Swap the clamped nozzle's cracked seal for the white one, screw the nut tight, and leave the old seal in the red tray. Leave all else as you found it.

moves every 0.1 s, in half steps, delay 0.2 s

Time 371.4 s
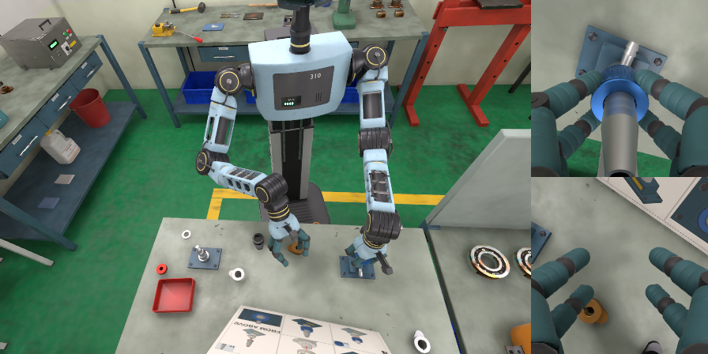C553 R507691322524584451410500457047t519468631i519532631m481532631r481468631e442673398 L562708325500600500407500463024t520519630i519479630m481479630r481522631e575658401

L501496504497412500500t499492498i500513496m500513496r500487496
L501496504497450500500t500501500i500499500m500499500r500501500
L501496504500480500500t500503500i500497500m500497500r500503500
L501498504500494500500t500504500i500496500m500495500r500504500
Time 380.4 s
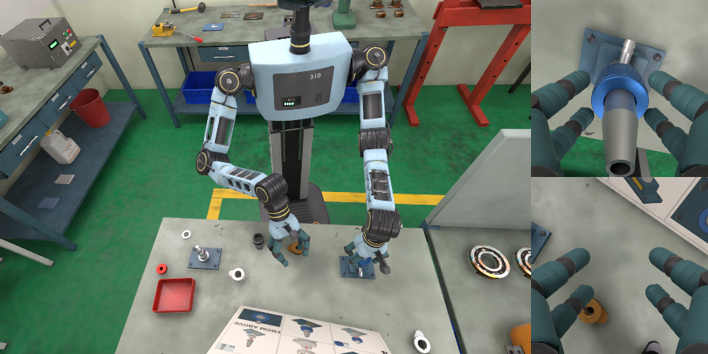C553 R507691322524584451410500457047t519468631i519532631m481532631r481468631e442673398 L562707325500600499402500481047t519531631i519468631m481469631r481531631e576660401

L501474501466512498500t500492499i500513498m500513498r500488498e527548535
L500480500466514498500t500497500i500504500m500504500r500497500
L500486497465514497500t500490497i500515496m500515496r500485496
L500492497465514497500t500502500i500497501m500497501r500503501
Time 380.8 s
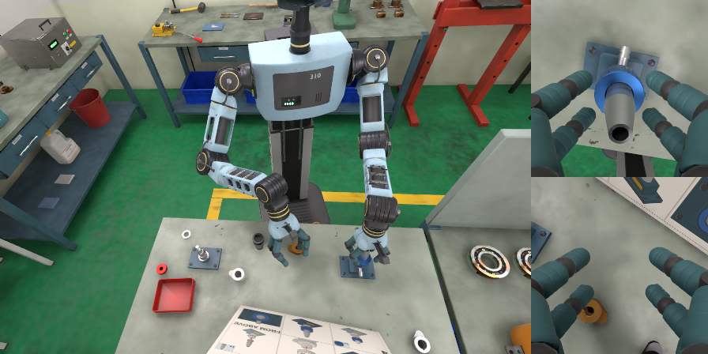C553 R507691322524584451410500456047t519468631i519532631m481532631r481468631e442673398 L562703325501599485401499487043t519529631i519470631m481470631r481529631e579668406

L500492497465514497500
L500492497466514498500
L500494497472512499500
L500496497477510499500
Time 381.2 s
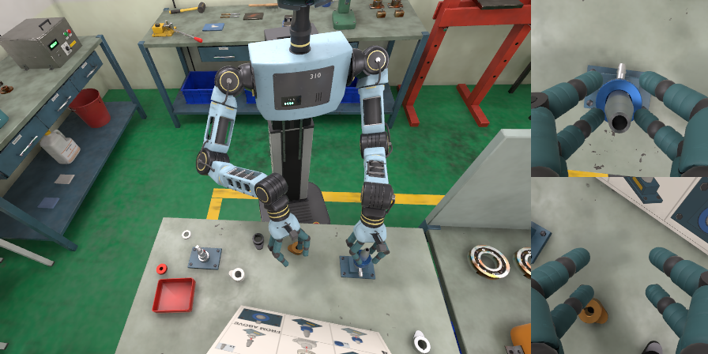C553 R507691322524584451410500456047t519468631i519532631m481532631r481468631e442673398 L562700323500592461400499497032t519525630i519477631m481477630r481523630e583676414

hold
hold
hold
L500498503
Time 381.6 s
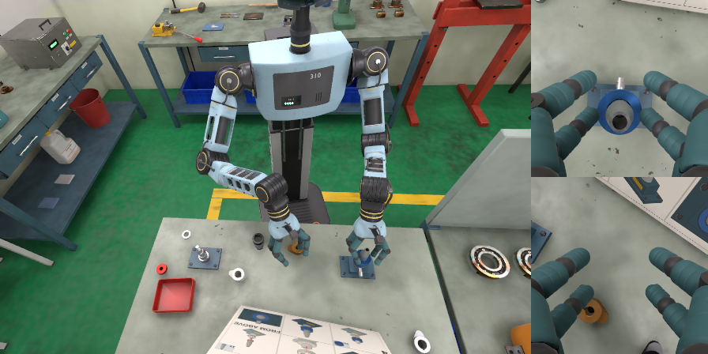C553 R507691322524584451410500456047t519468631i519532631m481532631r481468631e442673398 L562699322498585448400500504038t519527631i519474631m481474631r481527631e586680419

hold
Lt500495500i500507500m500506500r500494500
L500500503t500489500i500512500m500512500r500488500
L500502503t500489500m500512500r500488500
Lt500496500i500506500m500505500r500495500
L501502501t500496501i500504500m500500499r500501500
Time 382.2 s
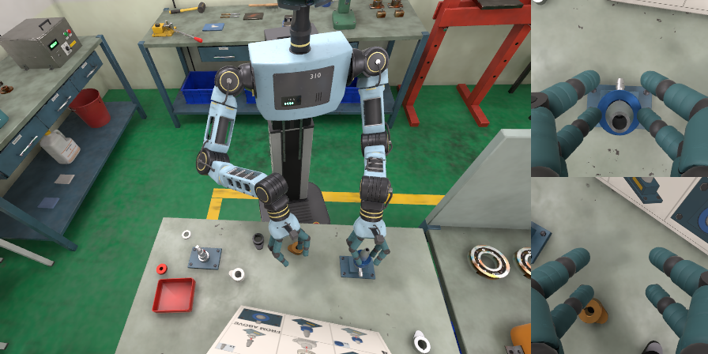C553 R507691322524584451410500456047t519468631i519532631m481532631r481468631e442673398 L562699322498585447400500504028t519522631i519478631m481478631r481522631e586680419

Lt500499499i500504498m500506498r500494498
Lt500495498i500509496m500512496r500489496
Lt500495497i500510495m500514495r500486495
Li500508497
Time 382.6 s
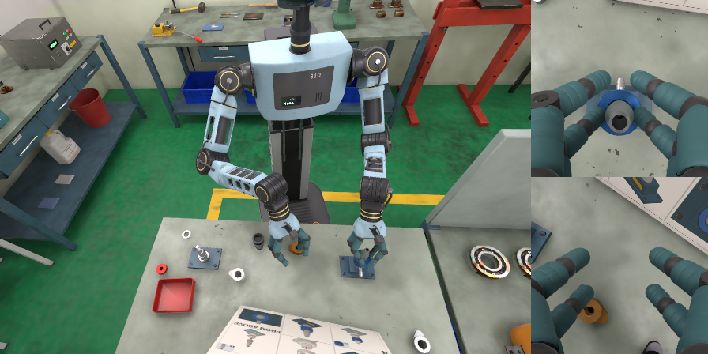C553 R507691322524584451410500457047t519468631i519532631m481532631r481468631e442673398 L562700322498585447400500504014t519516631i519486631m481481631r481519632e586680419

hold
L500498503i500501500
L500496503
L500492503
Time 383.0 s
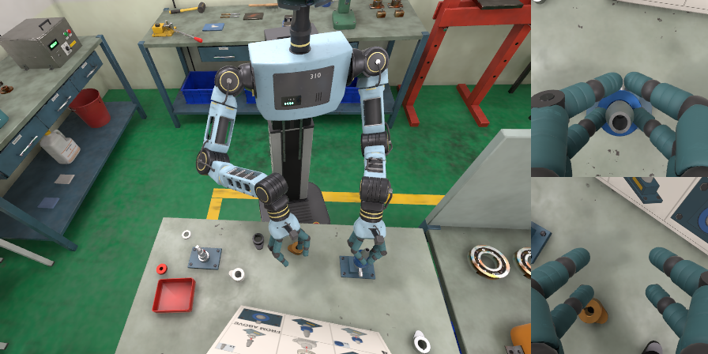C553 R507691322524584451410500457047t519468631i519532631m481532631r481468631e442673398 L562700322498585447400500504000t519511628i519495627m481482631r481518631e586680419

L500490503
L500488503
L500488503
hold
L500492503
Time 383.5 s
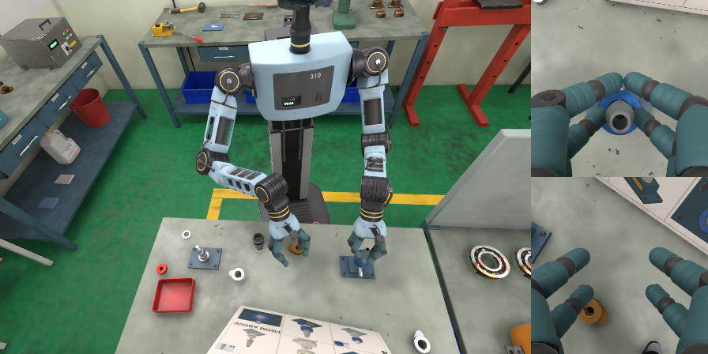C553 R507691322524584451410500456047t519468631i519532631m481532631r481468631e442673398 L562699322498585447400500504000t519511628i519495627m481482631r481518631e586680419

L500492503
L500484503
L500472503
L504456502
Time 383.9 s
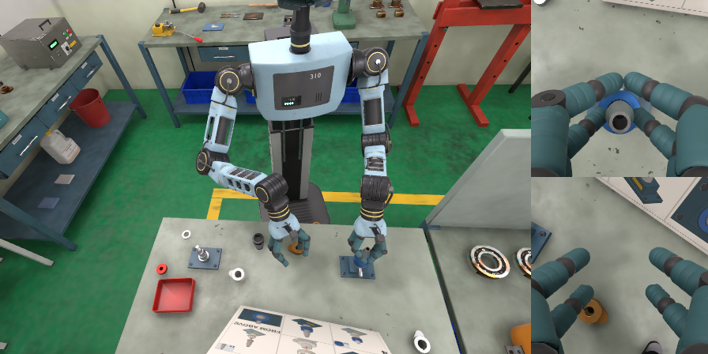C553 R507691322524584451410500457047t519468631i519532631m481532631r481468631e442673398 L562698322498585447400500504000t519511628i519495627m481482631r481518631e586680418

Rt500501500i500498500m500498500r500502500 L511446501500496500500
R511500503500498500500i500499500m500499500r500501500 L536454495500490500500
R527502503500496500500 L563468489500482500500
R554502503500492500500 L591484482500474500500e530482486
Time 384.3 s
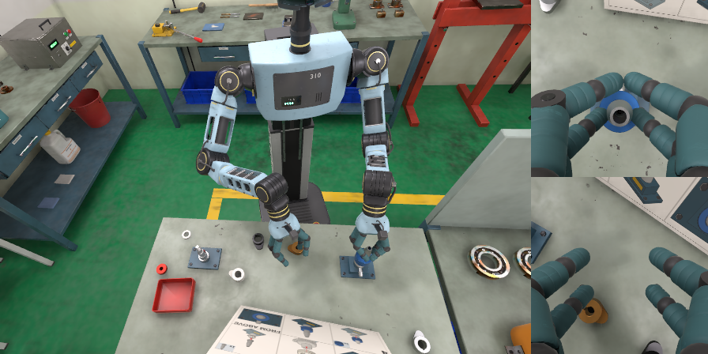C553 R507691322524584451410500456047t519468631i519532631m481532631r481468631e442673398 L562693322498585447400500504000t519511628i519495627m481482631r481518631e586678416

R581504502500488500500 L610492478500468500500
R602506505497484500500 L620496477500466500500
R614506504497482500500e564480469 L619496479500466500500
R619508506499480499500 L603498482499470499500
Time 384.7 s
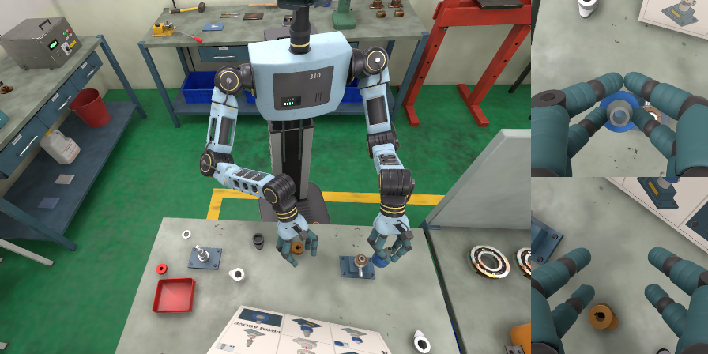C553 R513692322525584452411500454046t519469631i519531631m481531631r481469631e447672396 L574688319504585448400500492000t519511628i519495627m481483631r481518631e590675414

R619508506499480499500 L584496486499474499500
R619506506497480497500e575466475 L559496490499482499500
R617506504497480497500e577462478 L537496493499488499500
R609506504497480497500e580464487 L518498499
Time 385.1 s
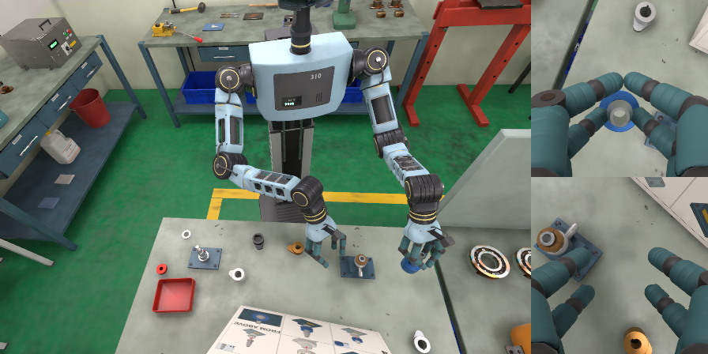C553 R537694322531584455418500443046t519469631i519531631m481531631r481469631e460669391 L597688314515585450405500470000t519511628i519495627m481482631r481518631e595672412

R597504506497482497500
R573502506497488497500
R548500505499492499500
R522500504
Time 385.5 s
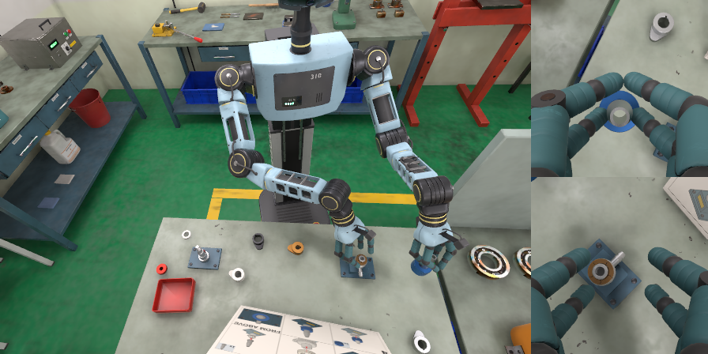C553 R558696322537583459426500433046t519469631i519531631m481531631r481469631e475662388 L602688313518585450406500465000t519511628i519495627m481483631r481518631e596670411

R508498503499498499500
R500498503
hold
hold
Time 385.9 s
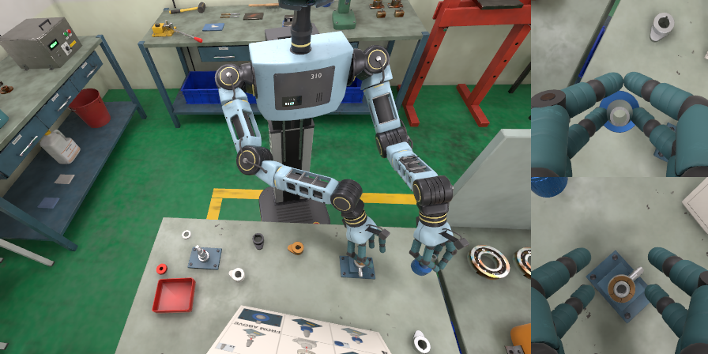C553 R565696323539583460428500431046t519469631i519531631m481531631r481469631e480660388 L602688313519585450406500465000t519511628i519495627m481483631r481518631e596670411

hold
hold
R494498503
hold
hold
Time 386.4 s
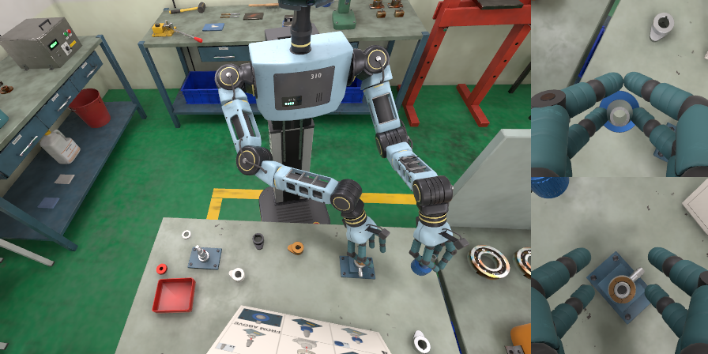C553 R565696323539583459428500431046t519469631i519531631m481531631r481469631e480660388 L602688313519585450406500465000t519511628i519495627m481483631r481518631e596670411

hold
hold
R497508503t500503499i500496499m500496499r500504499
R496520501t500506498i500491498m500491498r500509498
R497534500t500502500i500497500m500497500r500503500
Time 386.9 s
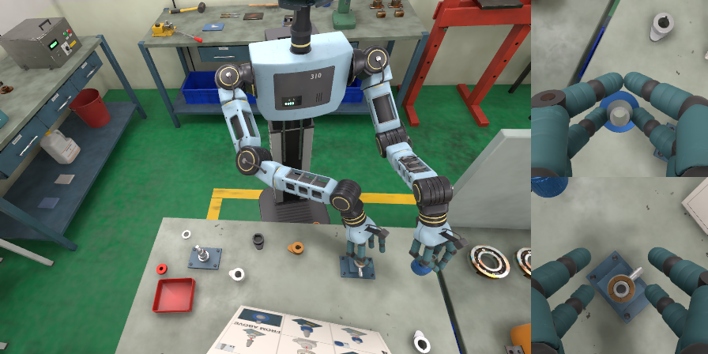C553 R564696323539583459428500431046t519469631i519531631m481531631r481469631e480660388 L602688313519585450406500465000t519511628i519495627m481483631r481518631e596670411

R497542500t500499501i500501501m500501501r500499501
R496542501500498500500
R497534503
R497526503i500501500m500501500
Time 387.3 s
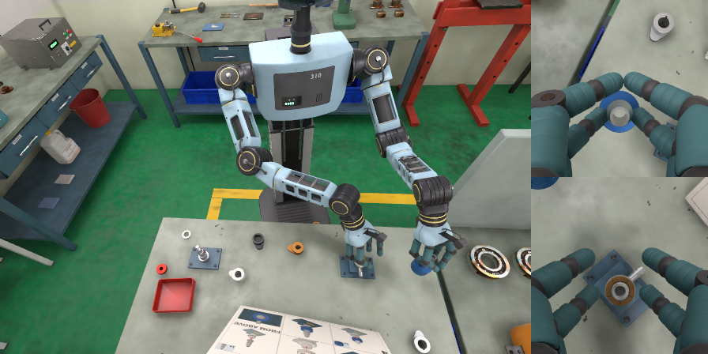C553 R564700322539583459428500431037t519473630i519526630m481526630r481474630e480661389 L602688313519585450406500465000t519511628i519495627m481483631r481518631e596670411

R498520504t500506500i500493500m500493500r500506500
R497514503t500512500i500487500m500487500r500513500
R497508503t500513500
Rt500502499i500497499m500496499r500504499
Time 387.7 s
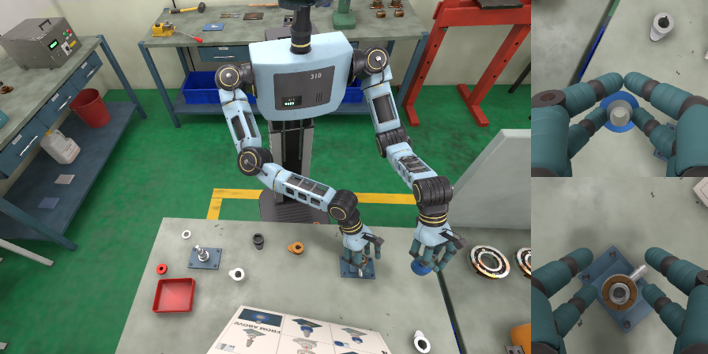C553 R564707322539583460429500430041t519471631i519529631m481529631r481472631e480663390 L602688313519585450406500465000t519511628i519495627m481483631r481518631e596670411

Rt500501498i500496497m500492496r500508496
Rt500500498i500496497m500490496r500510496
hold
hold
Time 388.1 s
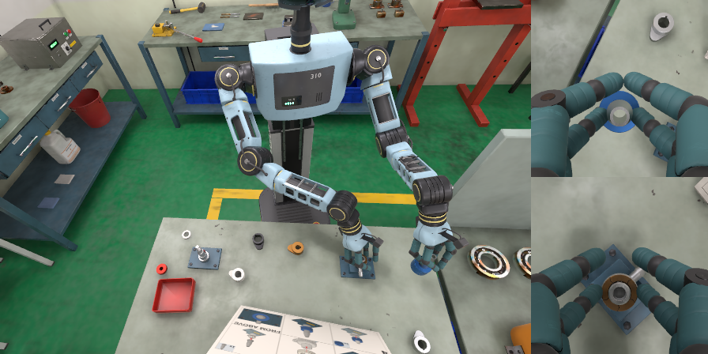C553 R564708322539583460429500430021t519481630i519518630m481523632r481477632e480663390 L602688313519585450406500465000t519511628i519495627m481483631r481518631e596670411

R497498503
R497490503
R497480503
R497470503
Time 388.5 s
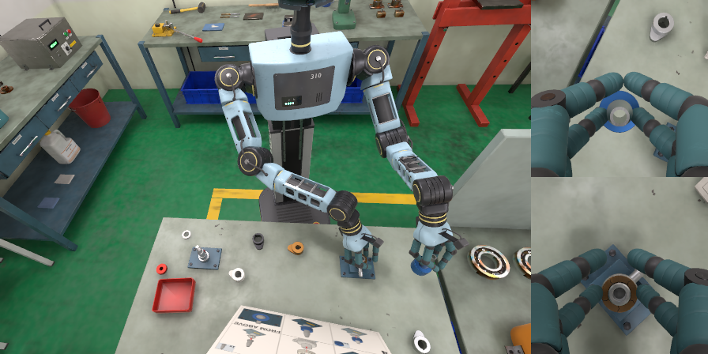C553 R564708322539583460429500430015t519482629i519514628m481523631r481477631e480663390 L602688313519585450406500465000t519511628i519495627m481483631r481518631e596670411

R494462503
R480448502499504499500
R462440500500508500500
R427452496500514500500
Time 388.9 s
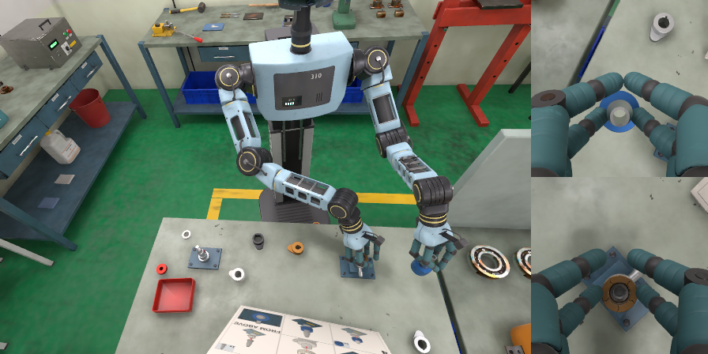C553 R564704322539583460429500430015t519482629i519514628m481523631r481477631e479662389 L602688313518585450406500465000t519511628i519495627m481483631r481518631e596670411

R395472495500518500500
R374488493500522500500
R369492492501522501500
R369496492501524501500e413516514
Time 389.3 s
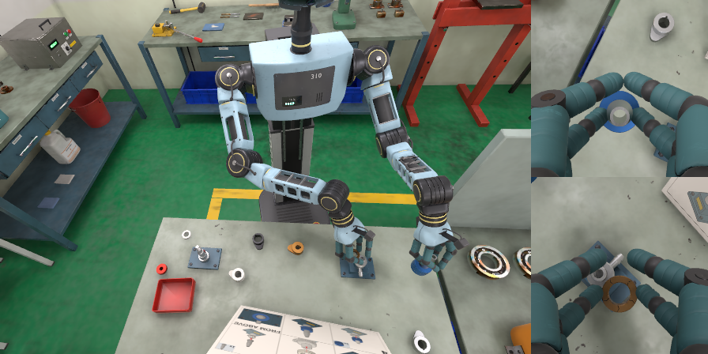C553 R553696322536582457423500436015t519482629i519514628m481523631r481477631e469663387 L602688313518585450406500465000t519511628i519495627m481483631r481518631e596670411

R370496494501524501500e417514519
R372496492501524501500e420510522
R372498492501524501500e421502523
R370500491501524501500e424498526
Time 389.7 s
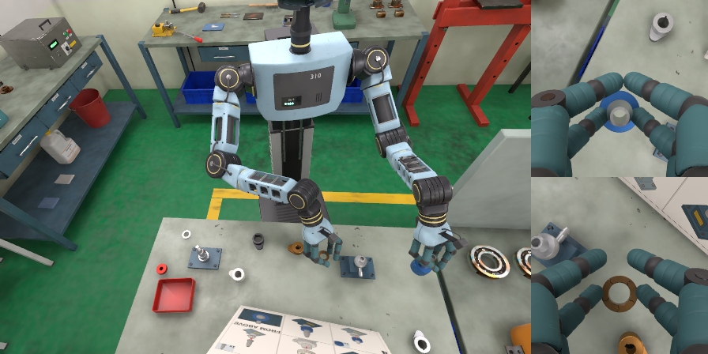C553 R529694320530582452415500447015t519482629i519514628m481523631r481477631e452666390 L602688313519585450406500465000t519511628i519495627m481483631r481518631e596670411

R370502488501524501500e426496529
R370504488501524501500e432494529
R372506487501524501500
R373506485501524501500
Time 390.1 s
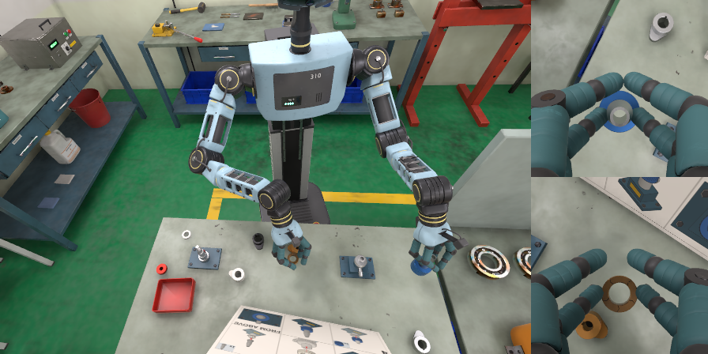C553 R506694318522583448408500460015t519482629i519514628m481523631r481477631e437666395 L602688313519585450406500465000t519511628i519495627m481483631r481518631e596670411

R373508485501524501500
R375510484501524501500
R375514484501524501500
R376516483500524500500
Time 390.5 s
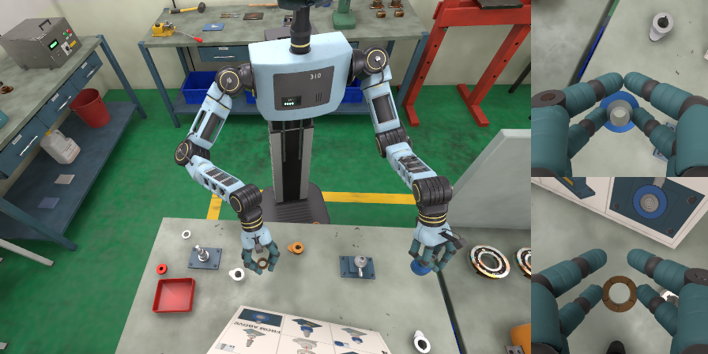C553 R482696315514583446403500475015t519482629i519514628m481523631r481477631e425664401 L602688313519585450406500465000t519511628i519495627m481483631r481518631e596670411

R378518481500524500500
R378520479500524500500
R378522479501524501500e484494515
R379522477500524503500
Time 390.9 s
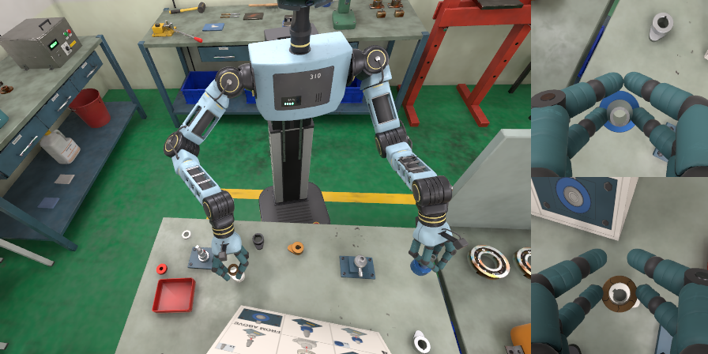C553 R459699311506583445401501489015t519482629i519514628m481523631r481477631e416661407 L602688313519585450406500465000t519511628i519495627m481483631r481518631e596670411

R381522479500524503500
R381524479499524501500
R381524479500524500500
R386522479500522500500
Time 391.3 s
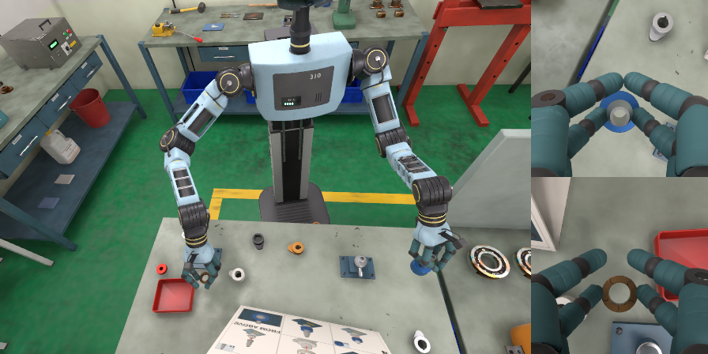C553 R436703307498584446400500504015t519482629i519514628m481523631r481477631e413659410 L602688313519585450406500465000t519511628i519495627m481483631r481518631e596670411

R399518481500520503500
R423514486500516503500
R449508492500512503500
R476502497
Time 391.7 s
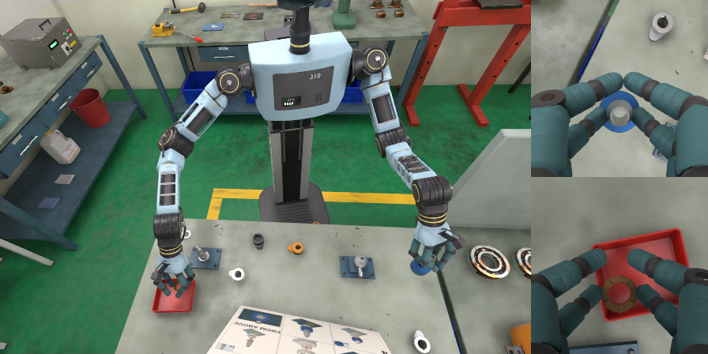C553 R417708303492584447401501517015t519482629i519514628m481523631r481477631e413658408 L602688313519585450406500465000t519511628i519495627m481483631r481518631e596670411

hold
hold
hold
hold
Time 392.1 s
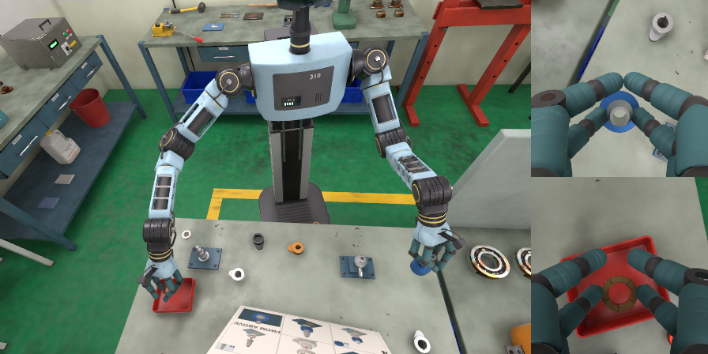C553 R408709301487584448403500523015t519482629i519514628m481523631r481477631e414657407 L602688313519585450406500465000t519511628i519495627m481483631r481518631e596670411

hold
R504498504
R506498503
hold
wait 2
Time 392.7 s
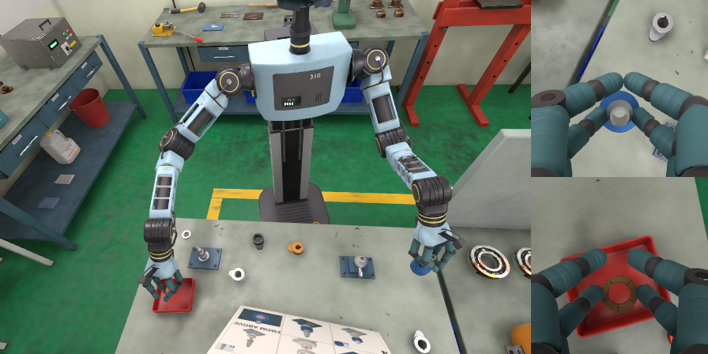C553 R408709301487584448403500523015t519482629i519514628m481523631r481477631e414657407 L602688313519585450406500465000t519511628i519495627m481483631r481518631e596670411

hold
R501496504
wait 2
R503508503
R501522504
R501544504499500499500
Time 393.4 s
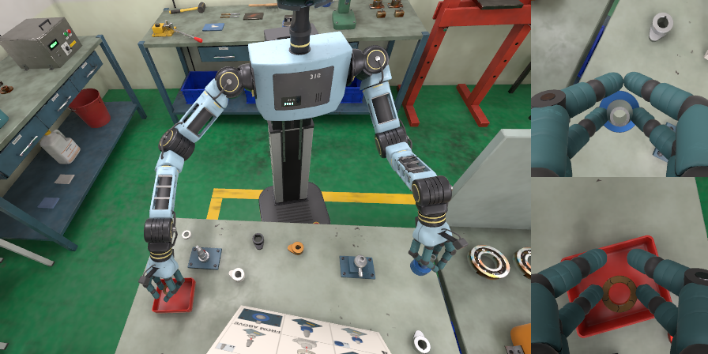C553 R409709301487584448403500523015t519482629i519514628m481523631r481477631e414657407 L602688313519585450406500465000t519511628i519495627m481483631r481518631e596670411

R498556504
R501554504
R501544504
R501532504
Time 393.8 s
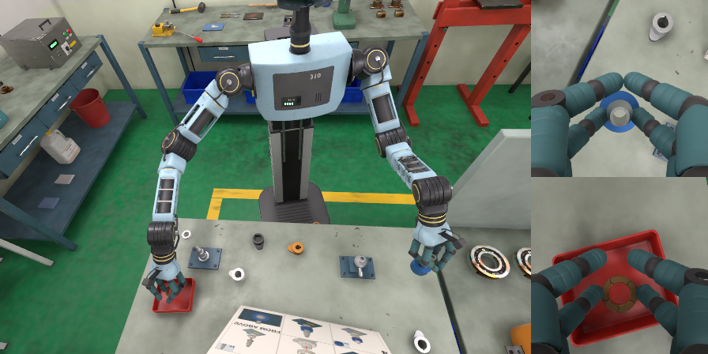C553 R408716301488584447403500523015t519482629i519514628m481523631r481477631e415660407 L602688313519585450406500465000t519511628i519495627m481483631r481518631e596670411

R501522504r500509497
R501512504t500498501i500503501m500494498r500506498
Rt500494501i500509502m500500499r500500499
R503498503t500491501i500512502m500504500r500497500
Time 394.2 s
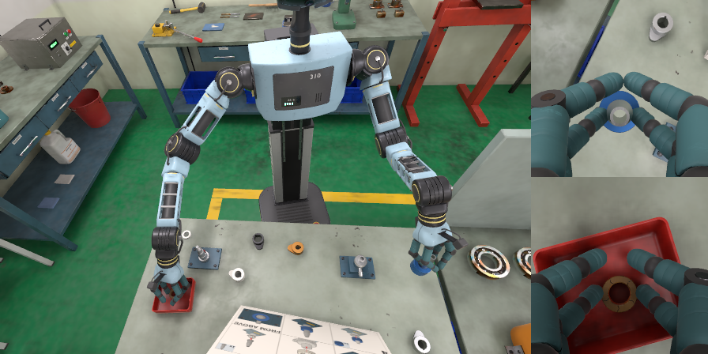C553 R408724301488584447403501523015t519482629i519514628m481523631r481477631e418662406 L602688313519585450406500465000t519511628i519495627m481483631r481518631e596670411

Rt500493501i500511502m500504500r500496500
Rm500504501
hold
Ri500501500m500501500
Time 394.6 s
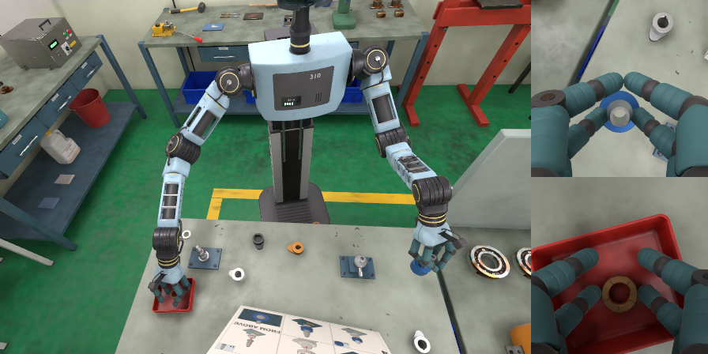C553 R408724301488584447403500523033t519475630i519524630m481525631r481475631e418662406 L602688313519585450406500465000t519511628i519495627m481483631r481518631e596670411

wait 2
R500486503
R501470504
R500442506
R496424514500502500500t500497500i500502500m500502500r500498500
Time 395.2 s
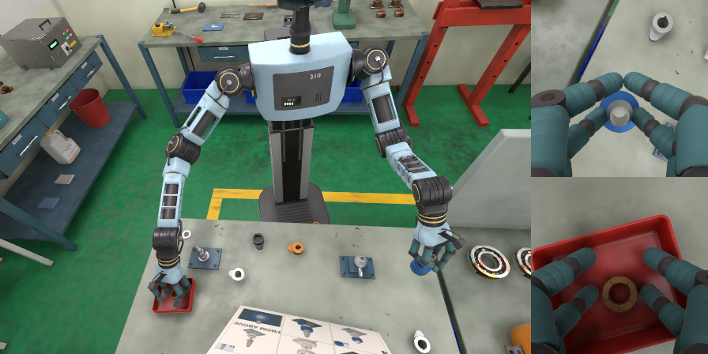C553 R408724301488584447403500523037t519473631i519527631m481527631r481473631e418662406 L602688313519585450406500465000t519511628i519495627m481483631r481518631e596670411

R485428543501504499500e457478536
R475446577503508500500t500498500
R467470603504512499500
R466490614504512499500
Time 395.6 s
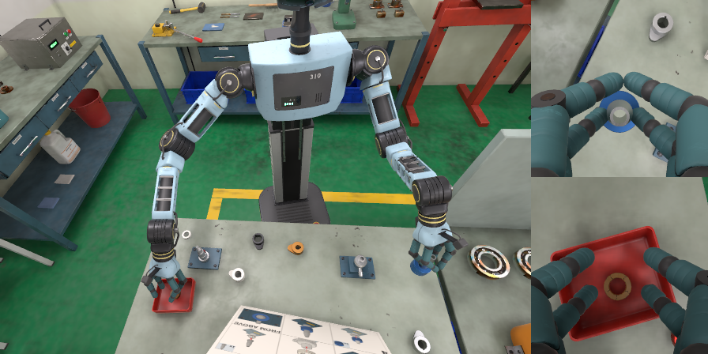C553 R408713304487584447403500524040t519472631i519528631m481528631r481472631e412658410 L602688313519585450406500465000t519511628i519495627m481483631r481518631e596670411

R476502619506512497500
R489508621506514497500
R507512621506514497500
R521516619506512497500
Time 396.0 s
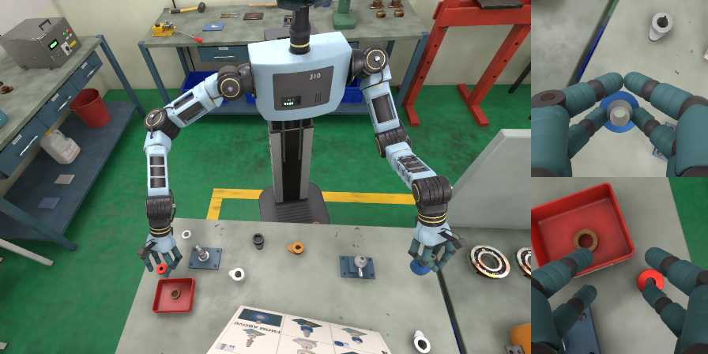C553 R401710323483585450405500532041t519471631i519528631m481529631r481471631e399647425 L601688313519585450406500465000t519511628i519495627m481483631r481518631e596670411

R530518613509512498500
R529516603507510496500
R523512579506508497500
R514508554504506499500
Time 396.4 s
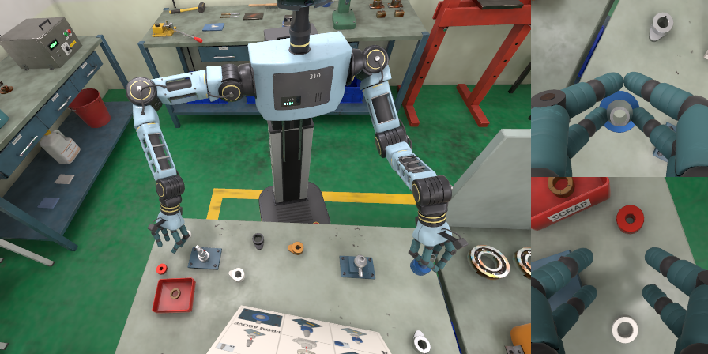C553 R404712344480586453408500539041t519471631i519529631m481529631r481471631e395621429 L602688313519585450406500465000t519511628i519495627m481483631r481518631e596670411

R508504530
hold
hold
hold
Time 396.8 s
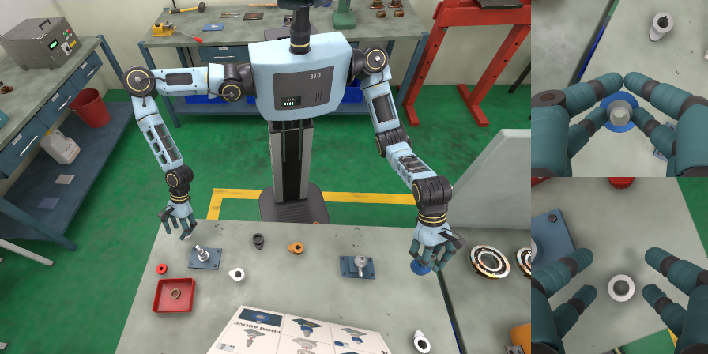C553 R407714355479587456410500543041t519471631i519529631m481529631r481471631e396613430 L602688313519585450406500465000t519511628i519495627m481483631r481518631e596670411

hold
R500508503
R500518503
R498532504
R498540504
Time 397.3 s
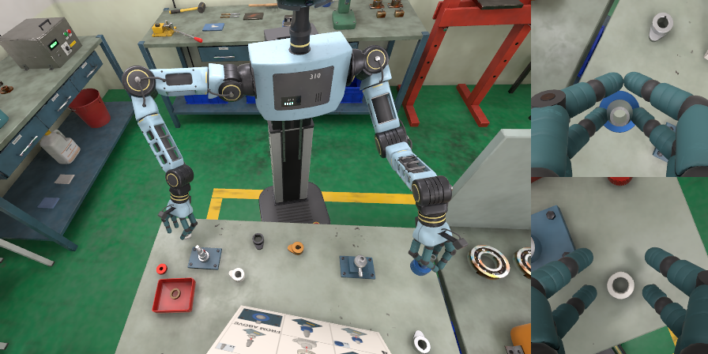C553 R407714355479588457410500543041t519471631i519529631m481529631r481471631e396614430 L602688313519585450406500465000t519511628i519495627m481483631r481518631e596670411

R500540503
R500534503499500499500
R503526503
R501520501500500500500t500506500i500494500m500494500r500505500
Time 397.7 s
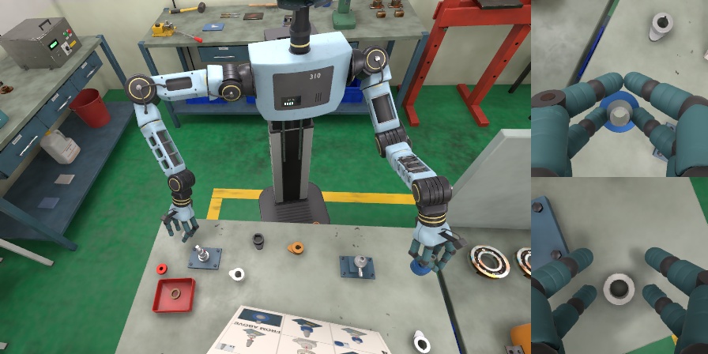C553 R407722355479588457410500543041t519471631i519529631m481529631r481471631e395621430 L602688313519585450406500465000t519511628i519495627m481483631r481518631e596670411

R503512503t500512500i500488500m500488500r500511500
R500506503t500512500m500488500r500511500
Rt500502500i500496500m500494500r500505500
Rt500500499i500497498m500495498r500504498
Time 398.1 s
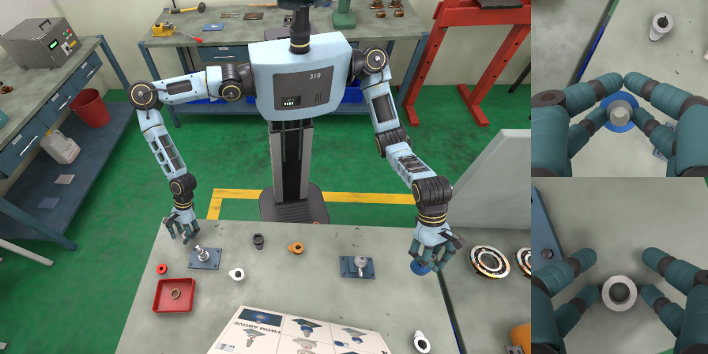C553 R407726355479588457410500543031t519476631i519524631m481526631r481475631e395625430 L602688313519585450406500465000t519511628i519495627m481483631r481518631e596670411

Rt500500499i500497498m500493498r500506498
Rm500493498
hold
hold
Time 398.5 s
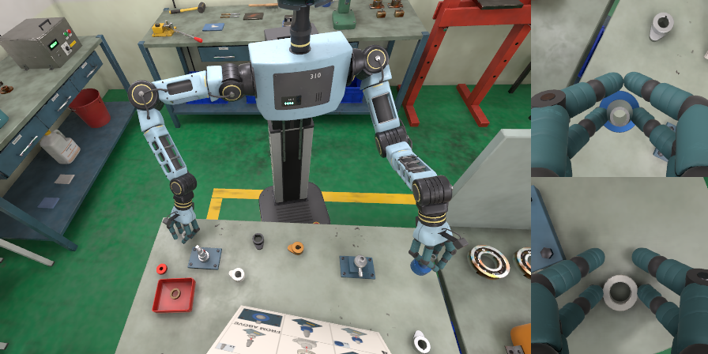C553 R407726355479588457410500543019t519481630i519517629m481524631r481477630e395626430 L602688313519585450406500465000t519511628i519495627m481483631r481518631e596670411

R503496503
R503486503
R501468501
R503448503
R521428505500496500500
